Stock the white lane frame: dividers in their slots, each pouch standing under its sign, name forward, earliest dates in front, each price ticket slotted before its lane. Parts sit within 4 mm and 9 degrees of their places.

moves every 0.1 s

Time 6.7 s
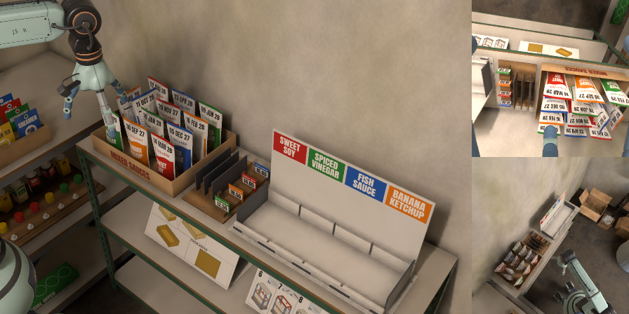C540 R416679506501600500451501587142t500418647i571541647m429541647e338621468

hold
B501499502
B504496507
B507491514
B511486522
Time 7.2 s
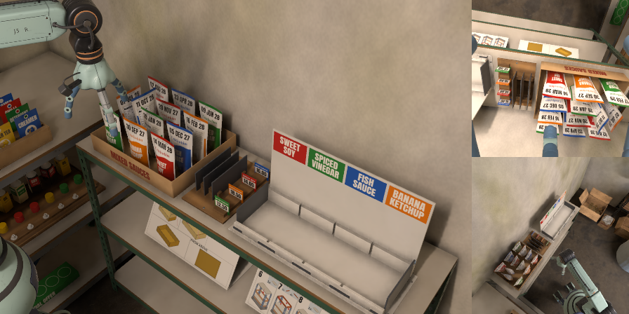C540 R417679507501600500449501586142t500418647i571541647m429541647e341621467

B515482529
B519478534
B522475540
B524472545
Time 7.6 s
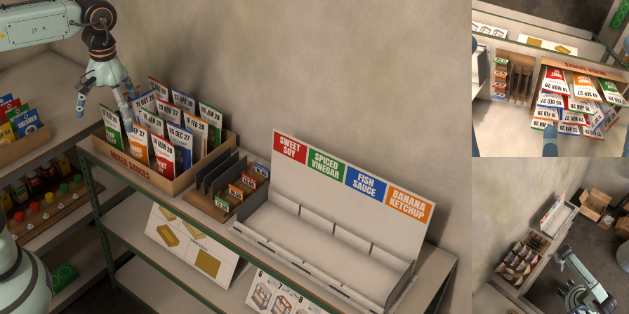C540 R424679511501600500441501580142t500418647i571541647m429541647e352621463

B527470550
B529468554
B530466556
B532465558
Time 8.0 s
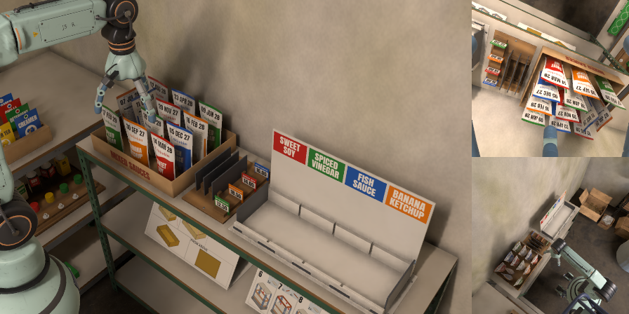C540 R434679519501600500428501570142t500418647i571541647m429541647e370621460

B532464558
B532464559
B531465558
B531466557
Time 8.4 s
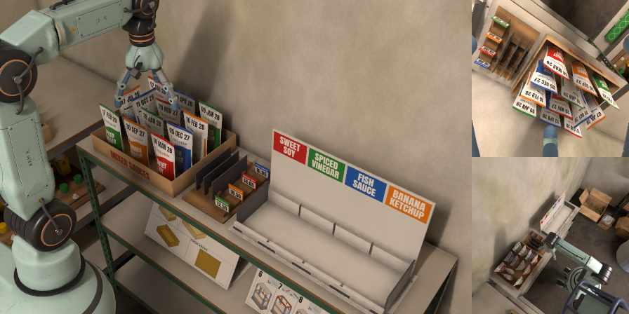C540 R444679529501600500417501556142t500418647i571541647m429541647e392621459

B529468553
B527470551
B525472547
B522475541
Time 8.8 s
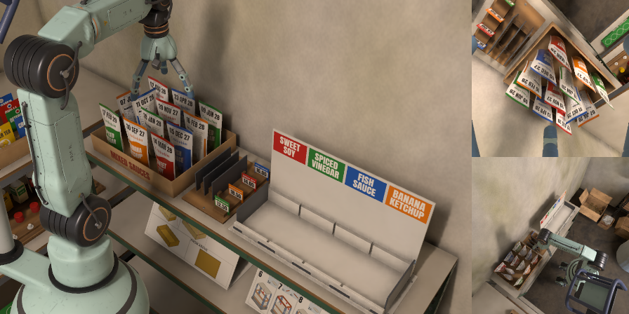C540 R450679539501600500409501542142t500418647i571541647m429541647e409621462

B519478535
B516482529
B512486523
B508490516
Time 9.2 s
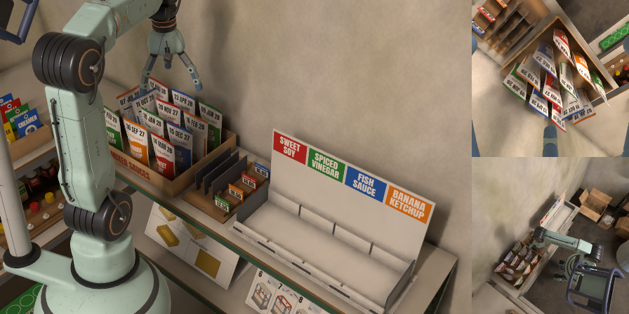C540 R454679546501600500406500534142t500418647i571541647m429541647e420621466

B504494509
hold
hold
hold
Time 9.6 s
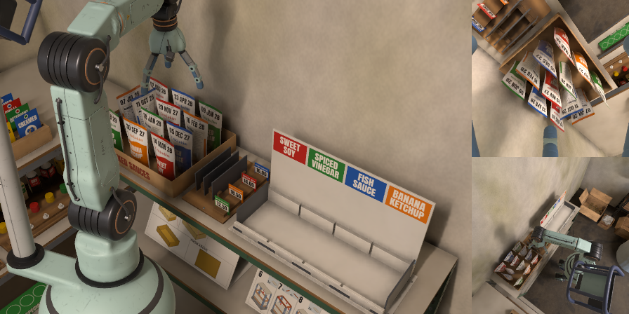C540 R454679546501600500405500532142t500418647i571541647m429541647e422621466

hold
hold
R502497500t500511500i491495500m509495500
R505497501t500512500i490494500m510494500
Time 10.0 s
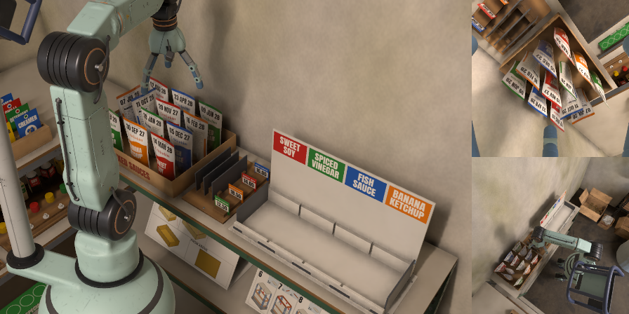C540 R454678547501600500405500532142t500421647i569539647m431539647e422621466

R513506503500501500500t500511500i491495500m509495500
R522517505500503500500t500507499i491495499m509495499
R530527507500506500500t500506500i491495500m509495500
R534533508500509500500t500505500i491495500m509495500
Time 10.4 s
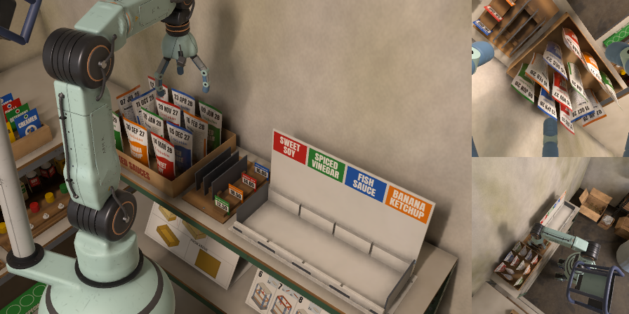C540 R463685548500600500407500537113t500434647i555532647m445532647e424621471

R536534508500510499500t500506500i490494500m510494500
R535535508500511499500t500507500i490494500m510494500
R532539507500512499500t500508500i490494500m510494500
R529542506500511499500t500508500i490494500m510494500
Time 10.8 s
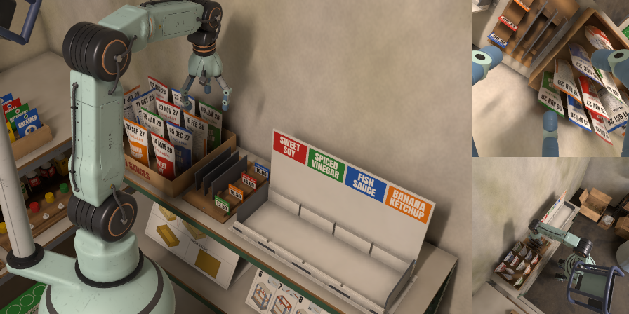C540 R478701552500600500415500552090t500442647i544525647m456525647e430623481

R524544506500510499500t500508500i490494500m510494500
R520546505500508500500t500508500i489494500m511494500
R516548503500504500500t500508500i489494500m511494500
R513549502500502499500t500511500i495497500m505497500
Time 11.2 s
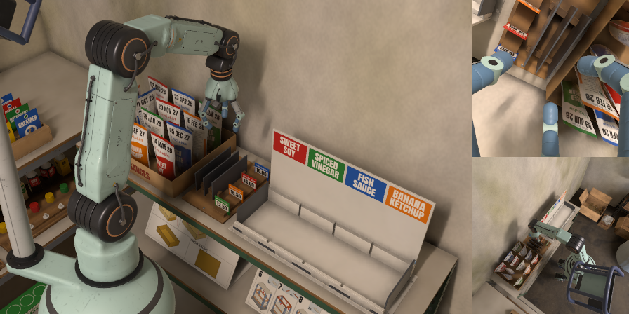C540 R488721554500600499421500561064t500452647i532518647m468518647e438627491

R509550502t500512500i496498500m504498500
R506550501t500512500
R504546501t500503499i493496498m507496498
R502540500t500509497i485491494m515491494
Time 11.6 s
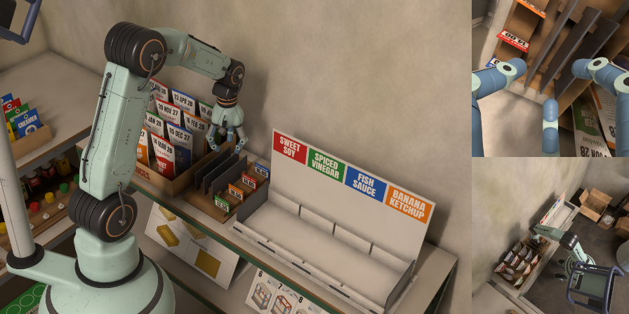C540 R491743555500600499421501562049t500465647i527516647m473516647e445632499

R501530500t500504499i496498499m504498499
R500520500t500509498i494496498m506496498
R500509500t500499502i509505503m491505503
R500503500
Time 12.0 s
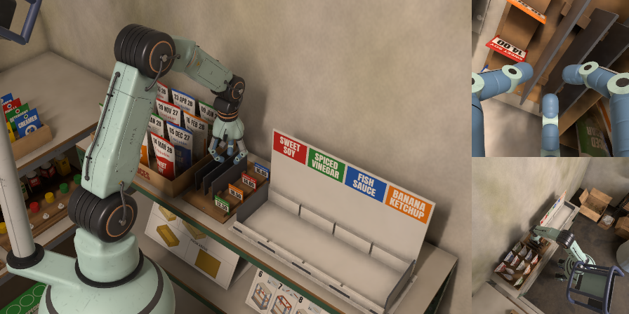C540 R491752555501600499421501562033t500472645i520511644m480511644e448635503

hold
hold
R501505499t500505500i496498500m504498500
R502513498500501501500i496498500m504498500
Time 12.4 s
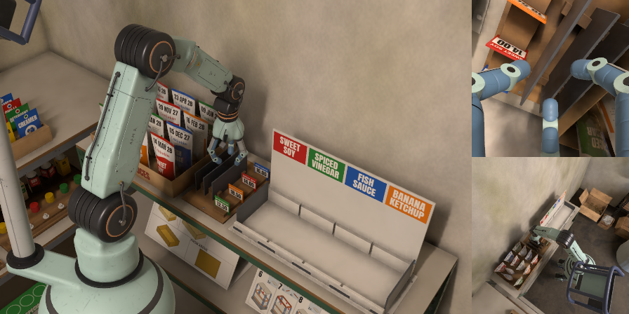C540 R491753554501600499421501562045t500470647i527515646m473515646e448635503

R503521498i496498500m504498500
R502526499t500503499i497498499m503498499
R501523499t500507497i492495497m508495497
R500516499t500501500i499500500m501500500
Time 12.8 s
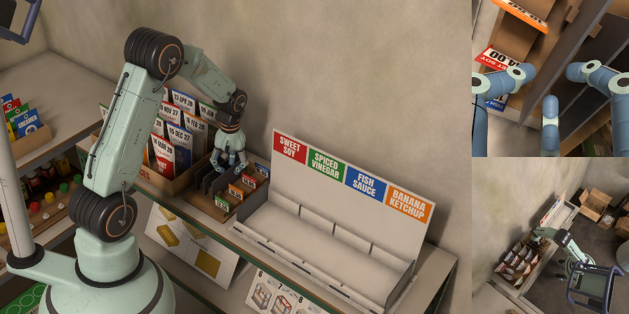C540 R492763554500600499422500562032t500476646i521512645m479512645e452639507

R500508499t500498501
hold
Ri502501501m498501501
hold
Rt500507501i496497501m504497501
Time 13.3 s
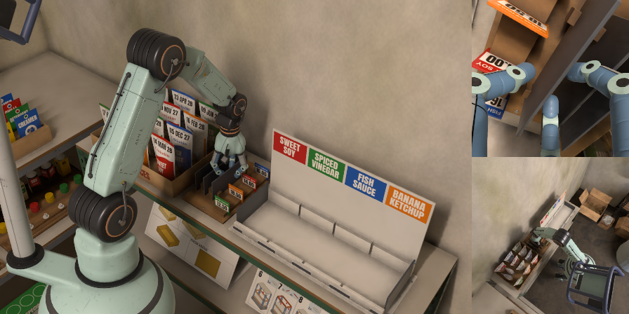C540 R492765554500600499422500562035t500475647i522513647m478513647e453640508

Rt500506502
Rt500506502
Rt500507500i495497500m505497500
Rt500509499i495497500m505497500
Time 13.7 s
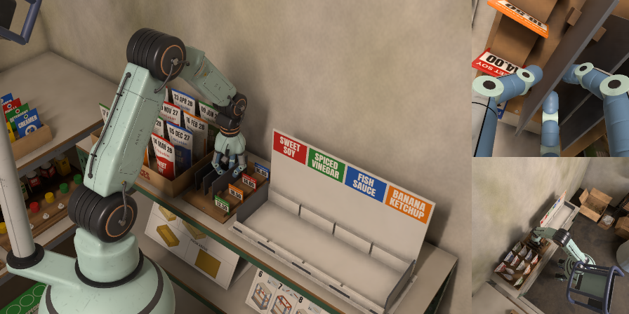C540 R492765554500600499422500562020t500484648i517509647m483509647e453640508

Rt500511497i494497499m506497499
hold
Rt500505498
Rt500507497i497497499m503498499
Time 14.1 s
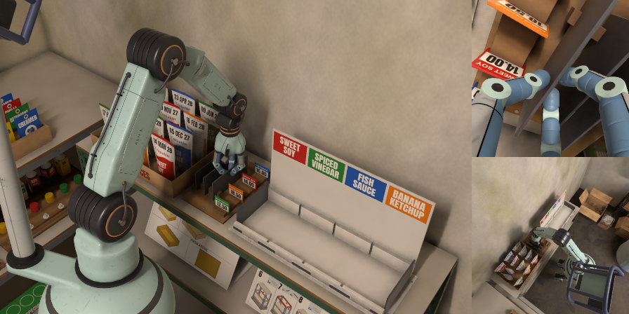C540 R492765554500600499422500562010t500491647i513508647m487508647e453640508

Rt500510496i496496499m503496499
Rt500511496i496494499m504495499
Rt500511495i495493498m504493498
Rt500511494i495491496m505492497
R500499500i496491496m505491496
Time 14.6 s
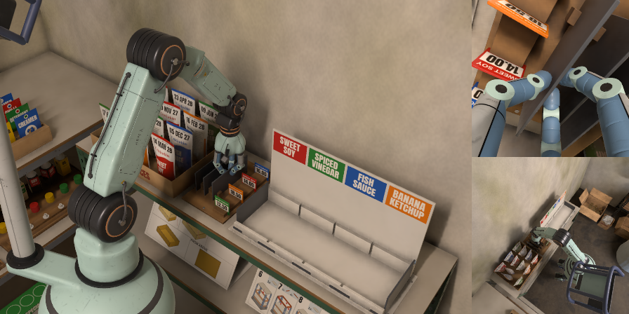C540 R492765554500600499422500562008t500493647i512508648m488508648e453640508

R500493500
R501485500
R501474498
R502465493
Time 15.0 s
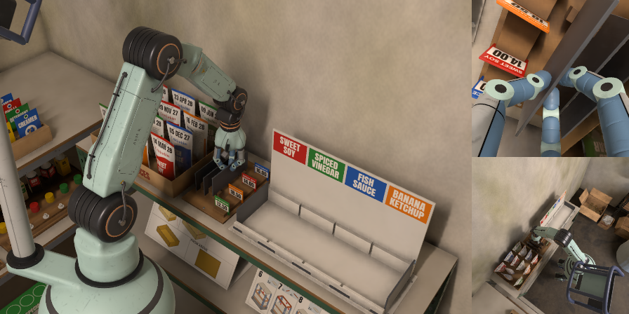C540 R492758553500600500422500562008t500493647i512508647m488508647e451637505

R504464483
R507469472
R510478461
R513487454
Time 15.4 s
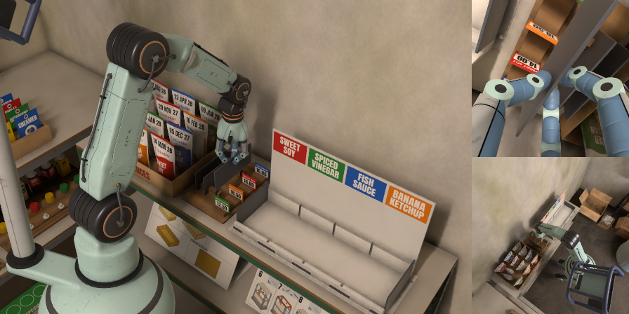C540 R495745542500600500422500562008t500493647i512508647m488508647e446630494

R515494451500500500500
R517498452
R523500454
R528500457
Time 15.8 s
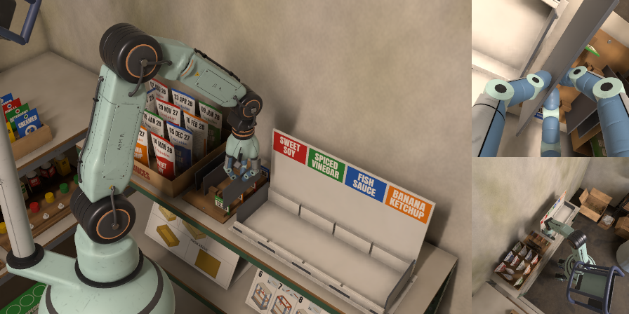C540 R503743521500600500422499562008t500493647i512508647m488508647e445627486

R533500460
R536500463
R539501466
R541501467
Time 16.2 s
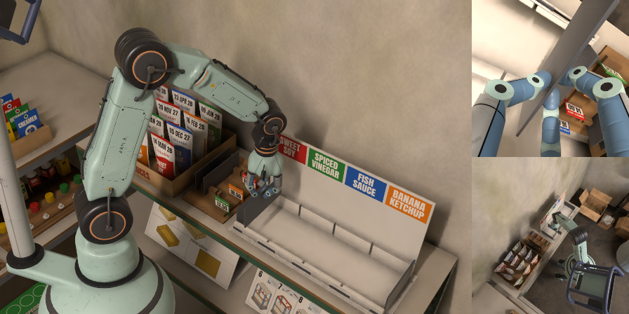C540 R518743504499600500422499562008t500493647i512508647m488508647e452629483

R542500470
R544500471
R545500473
R544500474
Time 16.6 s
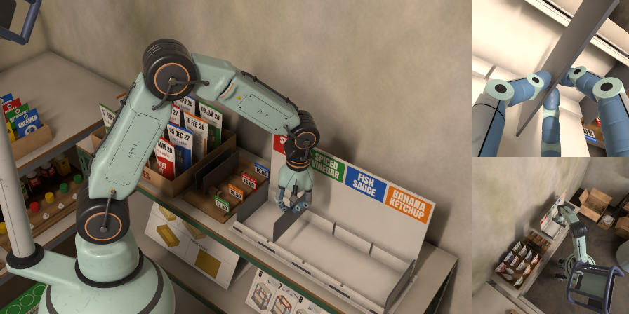C540 R537743491499600500422499562008t500493647i512508647m488508647e465634480

R544500475
R546500475
R545500475501500499500
R545501475
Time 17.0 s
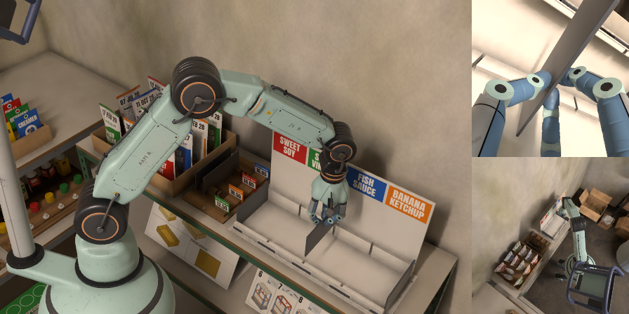C540 R556743480499600500422499562008t500493647i512508647m488508647e479643476

R545504475
R542507477
R532513484
R522519491
